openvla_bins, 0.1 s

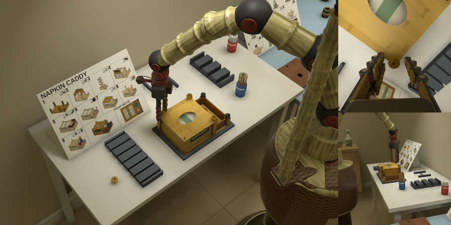R -35 -4 1768, -1 66 75, -18 74 -65, 46. Base. Camera 1447, 0 -66 -75

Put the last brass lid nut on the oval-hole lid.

128 128 128 128 128 128 89 128 128 128
